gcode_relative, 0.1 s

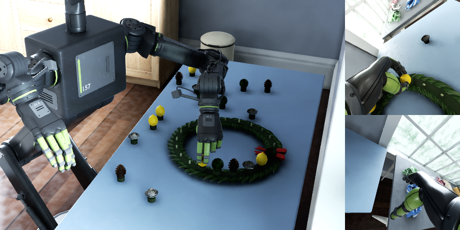R 382 -412 1075, 0 0 -100, 100 0 0, 96, tips 15 -12 123, 21 106 124, 4 106 125, -13 107 122, -28 104 102. L 473 74 854, 0 0 -100, -60 80 0, 21, tips 16 -29 124, 24 -64 125, 6 -66 125, -10 -43 56, -22 -42 51. Base. Camera 1235 -1046 1775, -54 68 -50, 78 63 2

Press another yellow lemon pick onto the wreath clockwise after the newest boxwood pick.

T2 G91 G1 X0.4 Y-0.1 Z-2.6 A0.0 B0.0 C0.0 S6.1
T2 M100 (thumb) -0.3 -0.9 -0.1
T2 M100 (index) 0.4 1.2 0.1
